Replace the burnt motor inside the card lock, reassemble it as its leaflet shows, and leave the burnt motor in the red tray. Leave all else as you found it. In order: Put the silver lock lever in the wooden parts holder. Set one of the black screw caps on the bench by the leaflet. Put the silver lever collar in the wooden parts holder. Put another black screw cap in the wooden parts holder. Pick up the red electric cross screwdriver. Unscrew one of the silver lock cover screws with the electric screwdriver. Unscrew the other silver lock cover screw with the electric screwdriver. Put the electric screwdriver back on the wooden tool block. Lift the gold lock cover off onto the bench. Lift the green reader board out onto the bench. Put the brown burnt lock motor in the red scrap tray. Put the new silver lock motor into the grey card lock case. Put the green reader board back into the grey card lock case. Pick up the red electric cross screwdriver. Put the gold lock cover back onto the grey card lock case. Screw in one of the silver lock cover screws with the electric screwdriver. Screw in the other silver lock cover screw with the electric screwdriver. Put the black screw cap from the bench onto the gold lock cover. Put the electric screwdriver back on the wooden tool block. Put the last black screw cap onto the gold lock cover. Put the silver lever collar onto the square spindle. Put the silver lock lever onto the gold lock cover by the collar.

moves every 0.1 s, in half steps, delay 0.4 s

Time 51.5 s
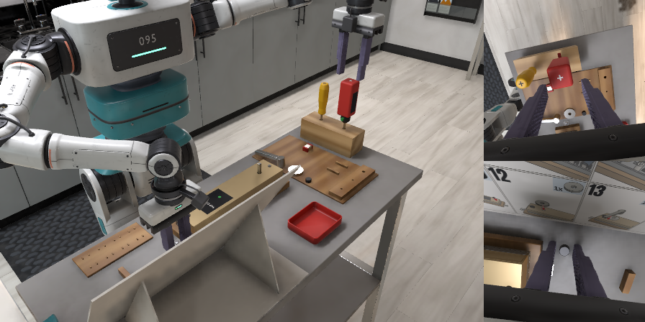C534 R463673413500600500429500429028e389593410 L577612526499600499569500427056e543569589

hold
L499510498
L499522498
L500540500500498500500
L501556502
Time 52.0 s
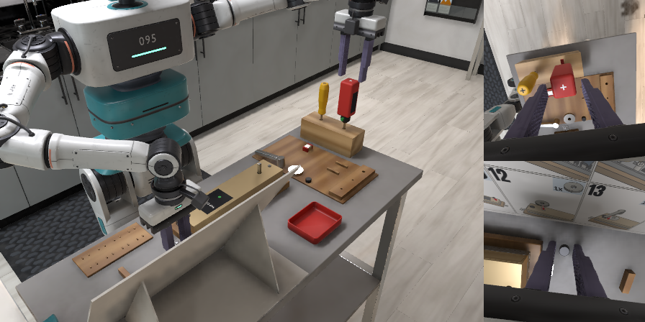C534 R463673412500600500429500429028e389593410 L578615527500600500569500428056e543570590

L500570500498498501500
L498574501498498501500
L498570501e496510512
L498562501499498498500
L500544500497498499500
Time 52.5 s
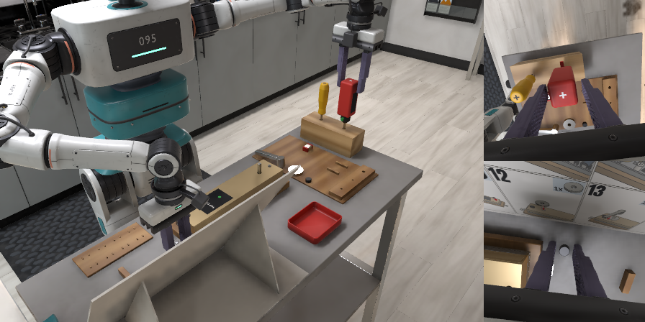C534 R463673412500600500429500429028e389593410 L577627527500600500570500428056e542574592

L498528501498498501500
L500512500
hold
hold
L500500500500500500460
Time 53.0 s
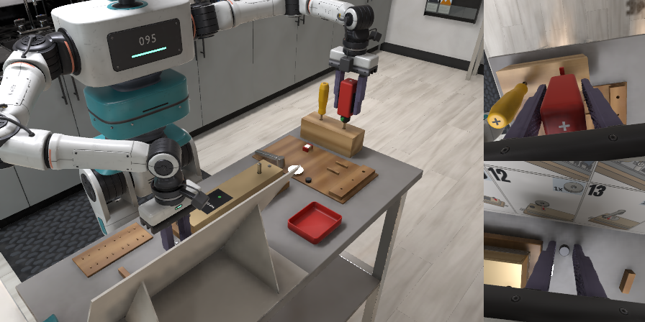C534 R463673413500600500429500429028e389593410 L577641527500600499571499430056e542577594

L500500500500500500460
L500500500500500500460
L500500500500500500460
L500500500500500500490
L500500500500500500490
L500500500500500500490
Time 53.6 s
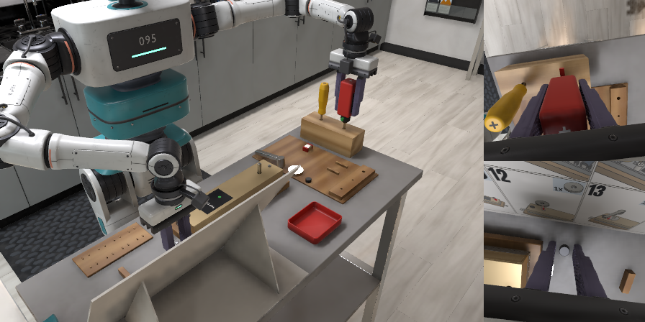C534 R463673412500600500429500429028e389593410 L577642527500600499571499430042e542577594

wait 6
R500486500 L500486500
R500472500500502500500 L500470500
R501460502504508500500 L500446500
R501456508511514500472 L499426498
R504460509517520500500 L496416495500502500500
R505470513522526500500 L488420490500506500500
R506474517522530500500 L467448476502518499500
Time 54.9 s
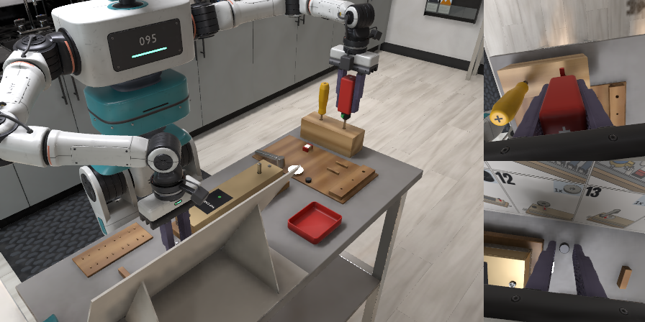C534 R463668413500600501428501431028e388591410 L577636527500600499571500430042e542576594

R506474517522530500500 L449476461502530499500
R506474515522530500500 L439490452500536500500
R508474516523530500500 L437490451500536500500e505486479
R509474518523530500500 L437490453500536500500e504482477
R511474517522530500500 L436490454499536503500
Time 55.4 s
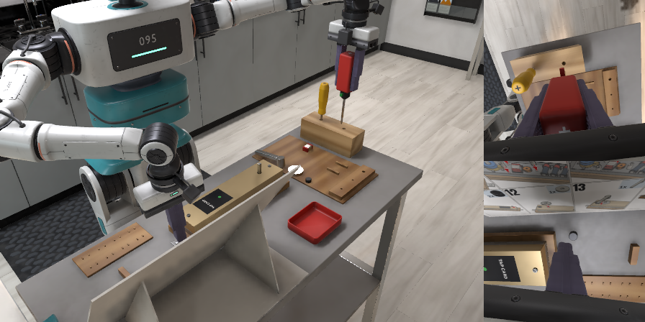C534 R464659416503598519413512452000e388590409 L571620522500600499562499421042e543571590

R510474515522530500500 L436490454499534503500
R510472515521530499500 L437488453500534500500
R510474515521530499500 L437490453500536500500
R511472517523528500500 L437490453500536500500
R511472517523530500500 L439490452500536500500
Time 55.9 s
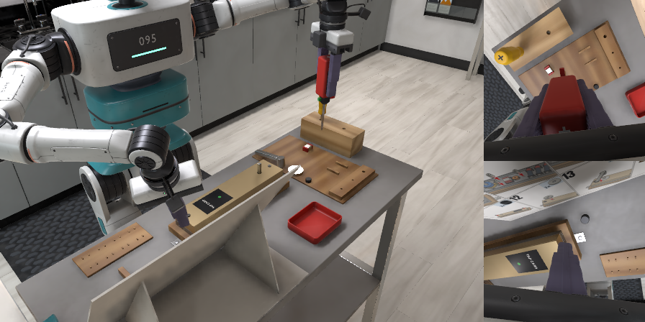C534 R467652421511592537403519482000e386590409 L553618509500600499532499405042e544568582

R510472515522530500500 L437490453501536502500e501480451
R510472515522530500500 L437492453499534503500e498480449
R512472515523530500500 L437494453498534501500e497486448
R512472515523528498500 L437498453500536500500e496490444
R512472515521528499500 L437502453500536500500e493490443
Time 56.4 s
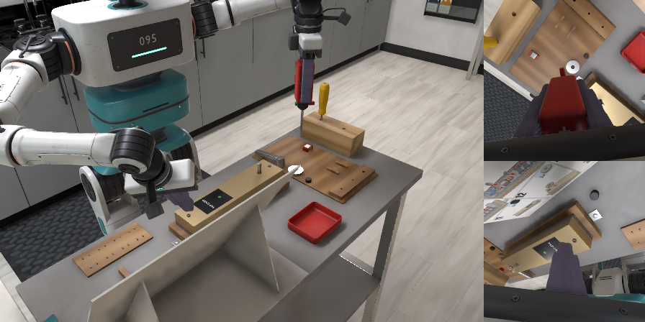C534 R470644425523583551403519514000e381591409 L536616496500600500498500400042e545564569

R513472512522530500500 L437504453500534500500e491490441
R513472512523530500500 L437506453498534501500
R511472513523530500500 L437508453498536501500
R511472513522530500500 L439508452500536500500
R511472511521528499500e469496503 L437508453500536500500
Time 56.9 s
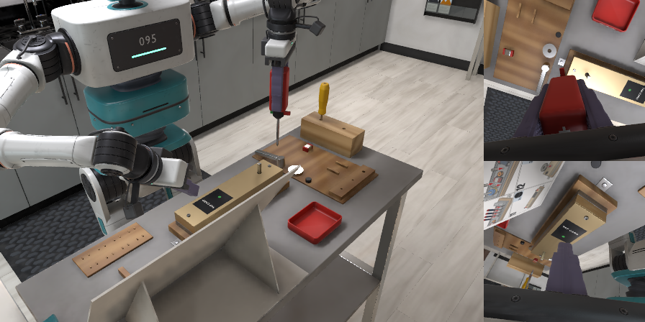C534 R473636429539572558411513544000e374593409 L519616484500600500465500406042e544561553

R510476509519524499500 L437508453498536501500
R507482506513518500500 L437508453498534501500
R504490505508510499500 L439506452500534500500
L439506452500536500500e465496441
L438508455498536501500
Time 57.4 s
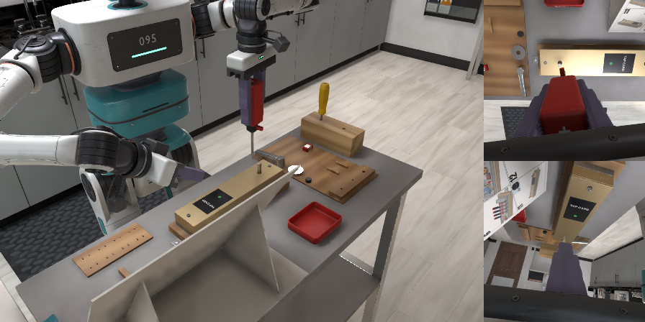C534 R477629432555560558426502567000e366593410 L502619471500600500436500423042e539560536

R501498502500500500500 L444508459498532501500
L450506463498528501500
L464504473500520500500
L478500482500512500500
L491498493
